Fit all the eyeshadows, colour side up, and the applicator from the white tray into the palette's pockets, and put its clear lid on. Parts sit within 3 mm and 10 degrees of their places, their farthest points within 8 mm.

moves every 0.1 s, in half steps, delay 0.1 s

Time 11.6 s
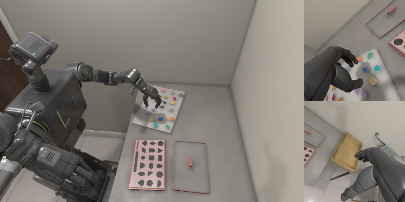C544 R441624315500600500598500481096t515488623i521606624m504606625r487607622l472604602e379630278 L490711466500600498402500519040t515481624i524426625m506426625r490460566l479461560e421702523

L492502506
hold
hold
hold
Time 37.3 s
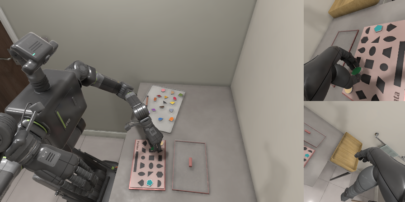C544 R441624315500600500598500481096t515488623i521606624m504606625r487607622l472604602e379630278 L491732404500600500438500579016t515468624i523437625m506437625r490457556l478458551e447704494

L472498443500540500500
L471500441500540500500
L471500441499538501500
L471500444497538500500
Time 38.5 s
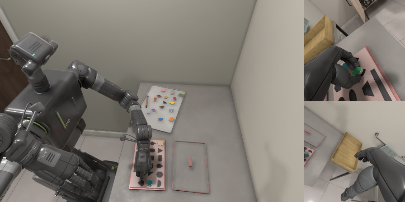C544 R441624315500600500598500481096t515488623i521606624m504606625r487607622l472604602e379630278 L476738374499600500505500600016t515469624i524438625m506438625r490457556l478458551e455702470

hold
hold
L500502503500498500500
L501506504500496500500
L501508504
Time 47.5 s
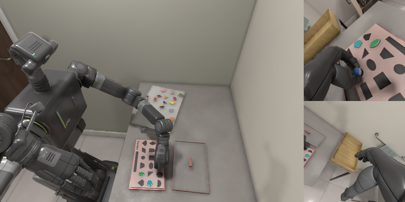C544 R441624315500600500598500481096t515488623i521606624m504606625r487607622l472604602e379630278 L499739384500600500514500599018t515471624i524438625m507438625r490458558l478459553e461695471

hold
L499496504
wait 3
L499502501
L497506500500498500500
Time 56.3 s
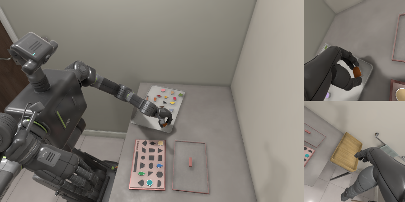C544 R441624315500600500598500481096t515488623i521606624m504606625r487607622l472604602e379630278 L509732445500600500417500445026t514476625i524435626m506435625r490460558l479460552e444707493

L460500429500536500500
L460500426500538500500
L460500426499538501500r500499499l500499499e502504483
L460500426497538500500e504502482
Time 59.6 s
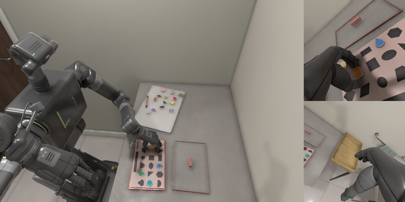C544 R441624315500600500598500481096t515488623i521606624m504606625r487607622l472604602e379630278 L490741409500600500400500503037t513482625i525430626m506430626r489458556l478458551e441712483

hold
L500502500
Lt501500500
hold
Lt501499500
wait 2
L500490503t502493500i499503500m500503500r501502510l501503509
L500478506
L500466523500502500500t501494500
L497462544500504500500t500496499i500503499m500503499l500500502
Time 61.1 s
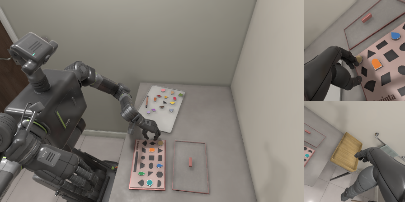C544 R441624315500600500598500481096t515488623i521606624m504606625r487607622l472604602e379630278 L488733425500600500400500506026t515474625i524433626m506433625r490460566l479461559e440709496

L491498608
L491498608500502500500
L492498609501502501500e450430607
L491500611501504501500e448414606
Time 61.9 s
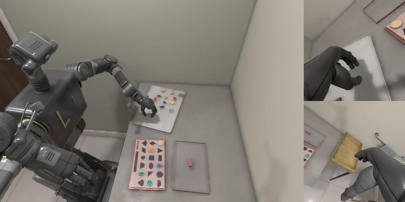C544 R441624316500600500598500481096t515488623i521606624m504606625r487607622l472604602e379630278 L484733469500600500400500510026t515474625i524433626m506433625r490460566l479461559e420682538

L496524574
L497530550500502500500
L499530527501502501500
L502522510
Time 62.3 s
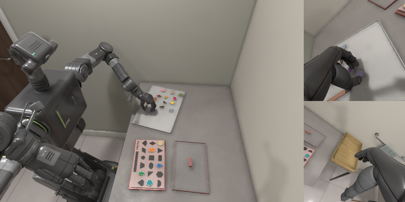C544 R441624316500600500598500481096t515488623i521606624m504606625r487607622l472604602e379630278 L483738483501600500401501512026t515474625i524433626m506433625r490460566l479461559e414663546

L501512501
hold
hold
hold
hold
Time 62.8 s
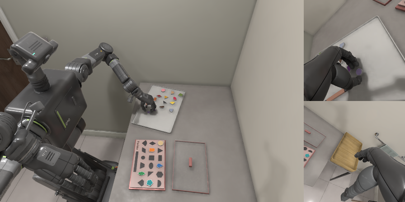C544 R441624316500600500598500481096t515488623i521606624m504606625r487607622l472604602e379630278 L483740484500600500401500512026t515474625i524433626m506433625r490460566l479461559e414664546

hold
L503500497
hold
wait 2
L501506501
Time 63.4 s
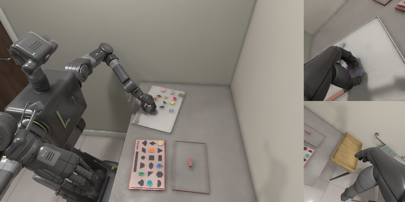C544 R441624316500600500598500481096t515488623i521606624m504606625r487607622l472604602e379630278 L483740483500600500401500512026t515474625i524433626m506433625r490460566l479461559e414665546

L501512501
L500516500
L501514501t500496500i500504500m500502501
L503508500t500494500i500506500m500504501
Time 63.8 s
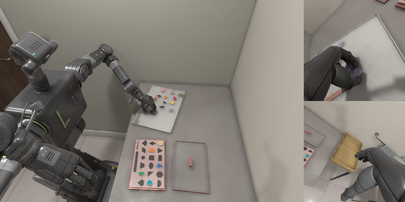C544 R441624316500600500598500481096t515488623i521606624m504606625r487607622l472604602e379630278 L483743483500600500401500512025t515474625i524433626m506433625r490460566l479461559e413666545

L503504500t500494500i500506500m500505500
Lt500495500i500506500m500506500
Lt500500499i500502500m500506500
Lm500503499
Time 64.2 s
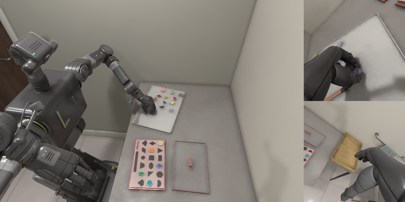C544 R441624316500600500598500481096t515488623i521606624m504606625r487607622l472604602e379630278 L483744484500600500401500512016t515469625i524438626m506437626r490460566l479461559e413667545

Lt500494498i499504498
Lt501489497i499505498m500502498r500500497l500500497
Lt501490498i499504499m500501499
L501498499m500502499l501500497
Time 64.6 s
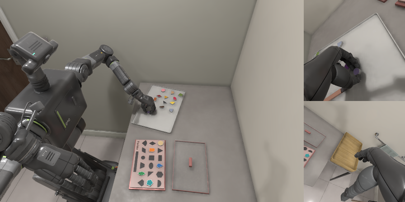C544 R441624316500600500598500481096t515488623i521606624m504606625r487607622l472604602e379630278 L483744484500600500401500512015t515469624i524440625m506439625r490460565l479461559e413668545

L501490499r500500497l501499498
L501480499499502499500m500503499l501499498
L501464493i499506498r499500497l500500498
L500454480499502501500r499499498l500500498
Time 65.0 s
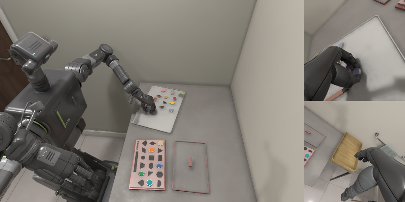C544 R441624316500600500598500481096t515488623i521606624m504606625r487607622l472604602e379630278 L483741483501600500401501513014t515468624i524439626m506438625r491459561l479460555e413666545

L498454451501504501500r500499498
L496464421500506500500r500499498
L494478405500506500500r500499498l500499499
L495488401500506500500l500499499e537602444
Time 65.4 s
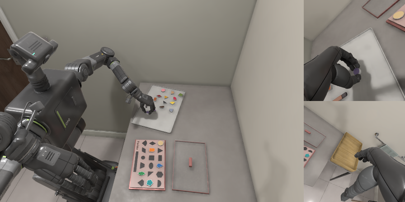C544 R441624316500600500598500481096t515488623i521606624m504606625r487607622l472604602e379630278 L483734474500600500401500515014t515468624i524440626m506439625r490459559l479460553e416671543

L494494400500506500500t501491498m500504498l500499499
L494498400500506500500r500499499
L492500398500506500500
L494500400500506500500l500500499
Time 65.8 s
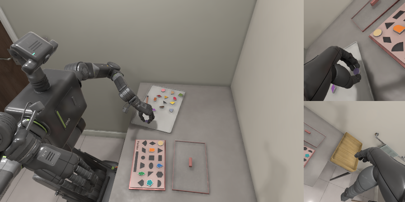C544 R441624316500600500598500481096t515488623i521606624m504606625r487607622l472604602e379630278 L481732451500600500402500520014t515468624i524440626m506439625r490458557l478459552e423691531

L494498400
L494498400500504500500t502490498r500500499
L494498400500506500500e543542406
L495500401500506500500e541532409
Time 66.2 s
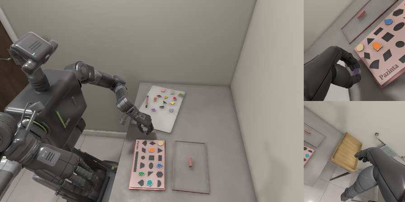C544 R441624315500600500598500481096t515488623i521606624m504606625r487607622l472604602e379630278 L480732430500600500403500523014t515468625i524440626m506439625r490457557l478459551e432705512

L494500403499506501500
L491502403499506501500
L491506405499506499500
L494512414499506499500
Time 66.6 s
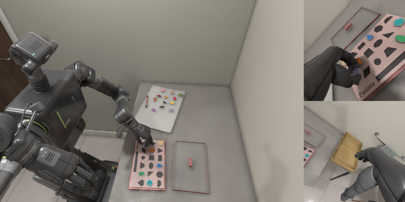C544 R441624315500600500598500481096t515488623i521606624m504606625r487607622l472604602e379630278 L478733410500600500404500528014t515468625i524440626m506439625r490458556l478459551e439711492

L496520435
L496528458500504500500
L498524482
L500516497
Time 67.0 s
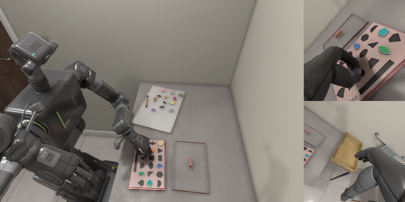C544 R441624315500600500598500481096t515488623i521606624m504606625r487607622l472604602e379630278 L477737397500600501405500531014t515468625i524439626m506439625r490458556l478459551e440714480

hold
L500502503
hold
hold
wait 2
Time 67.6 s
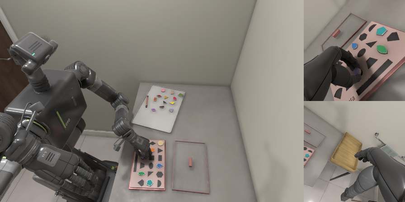C544 R441624315500600500598500481096t515488623i521606624m504606625r487607622l472604602e379630278 L477739397500600500405500531014t515468625i524439626m506439625r490458556l478459551e440714480

L500498506
hold
hold
hold
L499504501
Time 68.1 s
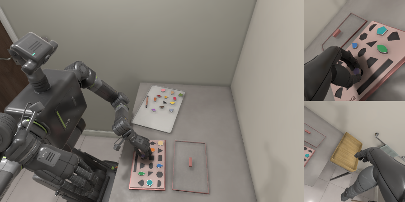C544 R441624315500600500598500481096t515488623i521606624m504606625r487607622l472604602e379630278 L477739398500600500405500531014t515468625i524439626m506439625r490458556l478459551e440714480

L499510501
L499510501
L501508501t500493498i499504499m500502500
Lt500497500i500502500m500501500
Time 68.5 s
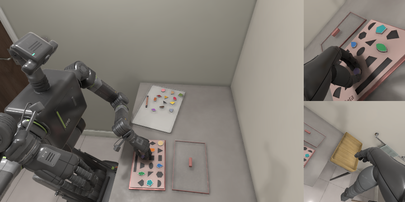C544 R441624315500600500598500481096t515488623i521606624m504606625r487607622l472604602e379630278 L477740398500600500405500531014t515468625i524439626m506439625r490458556l478459551e439715480

Lt500501500i500499500m500499500
Li500499500
Lt500502500i500498500m500498500
Lt500503500i500498500m500498500
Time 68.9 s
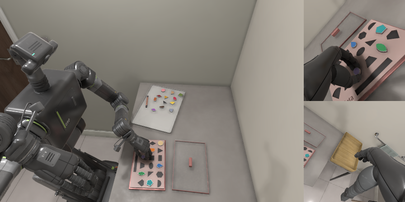C544 R441624315500600500598500481096t515488623i521606624m504606625r487607622l472604602e379630278 L477741398500600500405500531016t515469625i524438626m506437625r490458556l478459551e439715480

Lt500505500i500496500m500497500
hold
Lt500505500i500496500m500500499
hold
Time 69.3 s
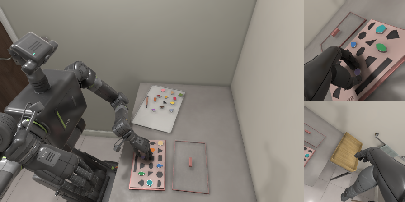C544 R441624315500600500598500481096t515488623i521606624m504606625r487607622l472604602e379630278 L477741398500600500405500531023t515472625i524435626m506435625r490458556l478459551e439715480

Lm500501500
Lt501502500
Li500499499
Lt501501500
Lt500499500i499501500r500502510l501502508
Lt500494499i499504500m500502499r500502509l501502507
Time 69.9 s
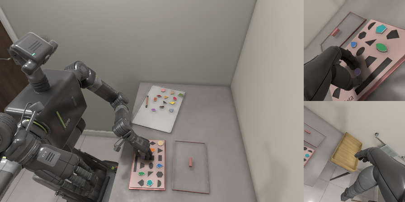C544 R441624315500600500598500481096t515488623i521606624m504606625r487607622l472604602e379630278 L477741398500600500405500531026t516475624i524433625m506436625r490458556l478459551e439715480

L501494501500496500500m500501499
L501482501500490500500t500498500i500500499m500498500l500500502e507498490
L506470511499482499500t500505500i501495500m500494500r500500501e508496489
L513464529500474500500t499507501i501493501m500493501l500500501e508496494
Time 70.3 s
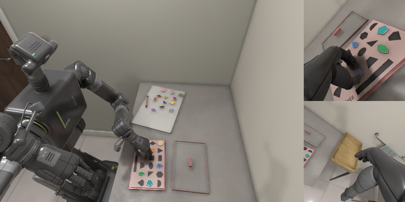C544 R441624315500600500598500481096t515488623i521606624m504606625r487607622l472604602e379630278 L477739398500600500404500526020t516471624i523436625m506435625r490460565l479461559e439715479

L524466553500470500500e503496511
L534474577500468500500i500498500e499494533
L541486593500468500500e497492550
L543494597500468500500
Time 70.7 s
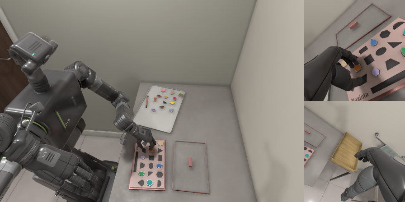C544 R441624315500600500598500481096t515488623i521606624m504606625r487607622l472604602e379630278 L482733410500600500400500505032t515477625i524430625m506430625r490460566l479461559e440714482

L544498598500470500500
L544498598500470500500
L543500597501470501500
L544500595501468501500e494484547
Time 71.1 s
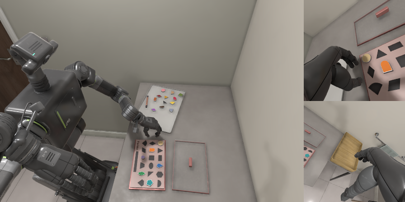C544 R441624315500600500598500481096t515488623i521606624m504606625r487607622l472604602e379630278 L491732430500600500401500484032t515477625i524430625m506430625r490460566l479461559e438712493

L544500595500468500500
L546500600501468499500
L544500598501468499500
L544498598500468500500
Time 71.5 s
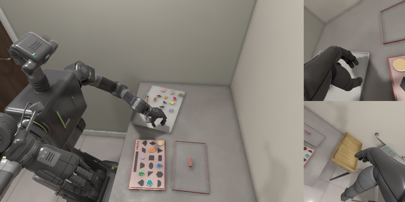C544 R441624315500600500598500481096t515488623i521606624m504606625r487607622l472604602e379630278 L500732449500600500408500462032t515477625i524430625m506430625r490460566l479461559e436709502

L544498598500470500500
L543500597500470500500e501480531
L543500597501468499500e503480528
L544500598501468499500e505480521
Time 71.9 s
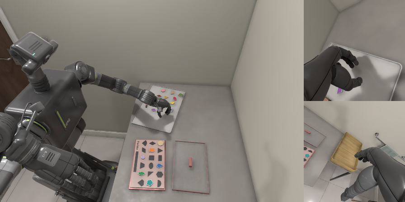C544 R441624315500600500598500481096t515488623i521606624m504606625r487607622l472604602e379630278 L509733469500600500418500442032t515477625i524430625m506430625r490460566l479461559e435706508

L544500595500470500500
L544500595500470500500
L543504594500468500500
L543510591501468499500
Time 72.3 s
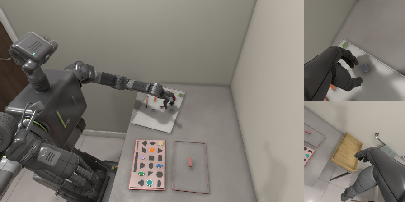C544 R441624315500600500598500481096t515488623i521606624m504606625r487607622l472604602e379630278 L517733486500600500431500428032t515477625i524430625m506429625r490460566l479461559e436702512

L536520579503468500500
L525528557503468500500
L515530534501472499500
L506526514501478499500
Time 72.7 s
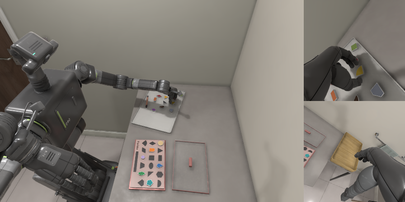C544 R441624316500600500598500481096t515488623i521606624m504606625r487607622l472604602e379630278 L525738503499600500451500413033t515477625i524430625m506429625r490460566l479461559e439701511

L501516504500486500500
L499506499500494500500
hold
hold
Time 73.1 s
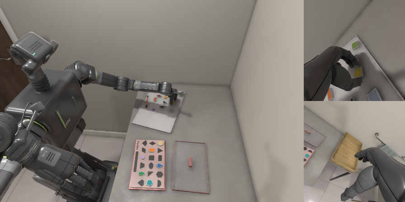C544 R441624315500600500598500481096t515488623i521606624m504606625r487607622l472604602e379630278 L525740504500600500459500409033t515477625i524430625m506429625r490460566l479461559e441702508

hold
L500506503
L500514503500498500500
L500516500
L500514500t500495500i500502500m500503500
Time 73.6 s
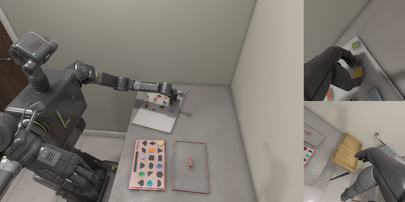C544 R441624315500600500598500481096t515488623i521606624m504606625r487607622l472604602e379630278 L525742504500600500459500409033t515477625i524430625m506429625r490460566l479461559e440702507

L499508501t500493500i500504500m500505500
L499504501t500493500i500504500m500505500
Lt500493499i500504500m500505500
Lt500493499i500505500m500505500
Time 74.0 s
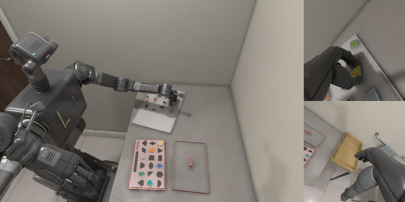C544 R441624315500600500598500481096t515488623i521606624m504606625r487607622l472604602e379630278 L525744504500600500460500408025t515473625i524433625m506434625r490460566l479461559e440703507

Lt500498499i500499500m500505500
Lt500496499i500501500m500501500
Lt501491498i499503499m500502499r500500499l500500499
L501496501t501488497i499505499m500503498r500500497l501500497
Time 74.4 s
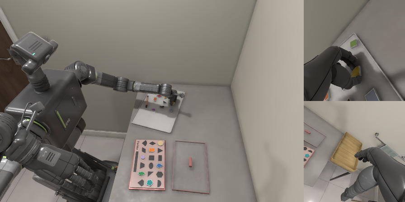C544 R441624315500600500598500481096t515488623i521606624m504606625r487607622l472604602e379630278 L525744504500600500460500408023t515473625i524433626m506437626r490460566l479461559e440703507

L501488501e503492508
L499472499500506500500i499505499m500504498r500500497
L493456490500514500500r500500497l501500498
L484452473500522500500l500500498
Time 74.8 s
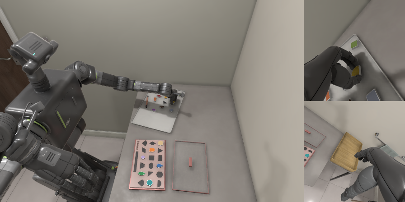C544 R441624315500600500598500481096t515488623i521606624m504606625r487607622l472604602e379630278 L525741504500600500459500409021t515471624i524434626m507436625r490460563l479461556e441701508

L472460454500530500500r500500497l500500498
L465472438500536500500r500500497l500500498
L462482433500540500500
L460490431499540501500t500491498r500499497l500499498
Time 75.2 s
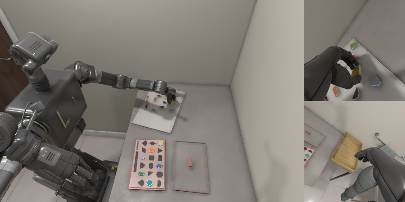C544 R441624316500600500598500481096t515488623i521606624m504606625r487607622l472604602e379630278 L521733496500600501441501419020t515470624i524433626m507436625r491460560l479461554e437701512

L460496431499540501500
L462498430499540501500e482502513
L462500430500540500500e485500510
L462500430500540500500r499499499l500499499e486502509
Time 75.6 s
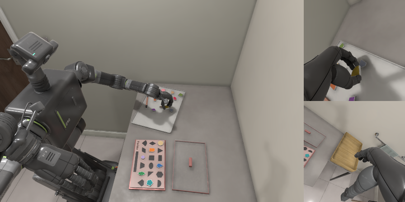C544 R441624315500600500598500481096t515488623i521606624m504606625r487607622l472604602e379630278 L514732483500600501423500436021t515471624i524434626m507436625r491459557l479460552e433702515

L460500429497538500500e487504504
L459498430497538500500
L460498431499540501500
L460500431500540500500
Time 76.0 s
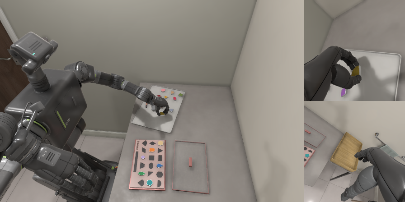C544 R441624315500600500598500481096t515488623i521606624m504606625r487607622l472604602e379630278 L504732467500600500407501463021t515471625i524434626m507437625r490458556l478459551e430703516

L462500430500540500500
L462500430500538500500
L462498430499538501500
L462498430499538501500
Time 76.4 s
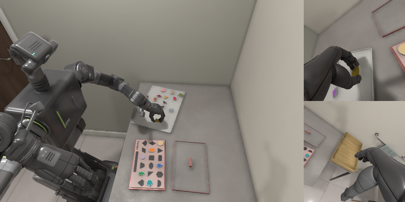C544 R441624315500600500598500481096t515488623i521606624m504606625r487607622l472604602e379630278 L497732454500600501401501487021t515471625i524434626m507437625r490458556l478459551e430704514

L463498431499540501500
L462500433500540500500
L460502431499540499500
L460506431497540500500e512506481
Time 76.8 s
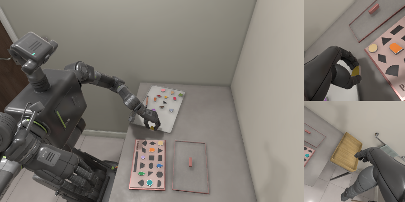C544 R441624315500600500598500481096t515488623i521606624m504606625r487607622l472604602e379630278 L488732438500600501402500518021t515471625i524434626m507437625r490458556l478459551e431706511

L460508431499538501500e514506480
L466516440499536501500
L476524455500528500500
L485526475500518500500
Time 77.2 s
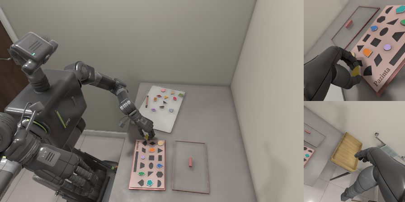C544 R441624315500600500598500481096t515488623i521606624m504606625r487607622l472604602e379630278 L481734424500600500410500544021t515471625i524434626m507437625r490458556l478459551e433708507

L494520492
L500512500499502501500
hold
L500500503
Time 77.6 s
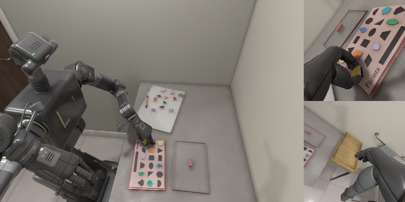C544 R441624315500600500598500481096t515488623i521606624m504606625r487607622l472604602e379630278 L479739420500600500414500551021t515471625i524434626m507437625r490458556l478459551e433709506

hold
hold
L500504503499506499500
L501508504499510499500
L501508504500508500500
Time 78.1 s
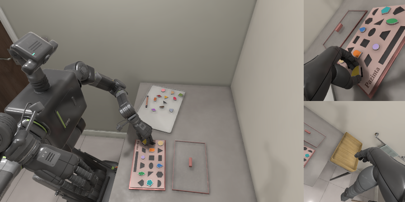C544 R441624315500600500598500481096t515488623i521606624m504606625r487607622l472604602e379630278 L479739420500600500415500552021t515471625i524434626m507437625r490458556l478459551e432708507

L500506503t500493499i500504499m499503499r500499500
L501504501500502500500t500498500i500501500m500501500
Lt500501500i500499500m500499500r500501500
Li500498500r500501500
